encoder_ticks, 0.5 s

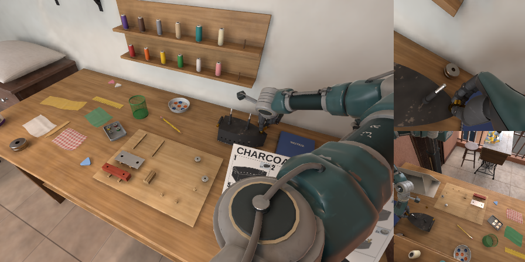R joints 71 122 -105 99 51 -53 97, 146 -707 111, 0 1 -100, -10 -99 -1, 3, tips 15 38 124, 23 55 126, 6 56 125, -10 42 56, -22 41 51. Torso joints 733. Base. Head -60 45. Camera 92 -78 657, 36 -61 -71, -86 -51 0
2859,3433,848,3179,2627,1440,3150,3,15,38,124,23,55,126,6,56,125,-10,42,56,-22,41,51,733,0,0,2048,1370,2556

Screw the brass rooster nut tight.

2898,3298,874,3045,2783,1100,3489,0,18,60,115,21,43,121,5,45,120,-10,42,56,-21,41,51,734,0,0,2048,1371,2556
